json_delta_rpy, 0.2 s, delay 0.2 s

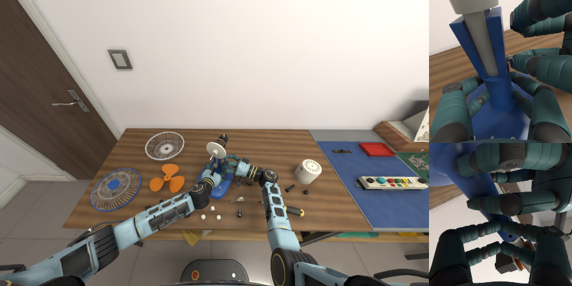R 533 -31 138, 45 89 3, -77 38 52, 0, tips 19 -7 109, 19 8 109, -19 6 108, -19 -6 108. L 528 -16 69, 83 -32 -46, -43 -89 -14, 28, tips 19 19 130, 19 -25 130, -19 -23 130, -19 27 131. Base. Head 0 47. Camera 132 0 681, 68 0 -73, 0 -100 0

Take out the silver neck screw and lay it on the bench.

{"right": {"thumb": {"thumb_x": 0.0, "thumb_y": 1.3, "thumb_z": -0.7}, "index": {"index_x": 0.0, "index_y": -1.0, "index_z": -0.8}, "middle": {"middle_x": 0.0, "middle_y": -1.2, "middle_z": -0.1}, "ring": {"ring_x": 0.0, "ring_y": 1.1, "ring_z": -0.1}}, "left": {"grip": 0.12}}
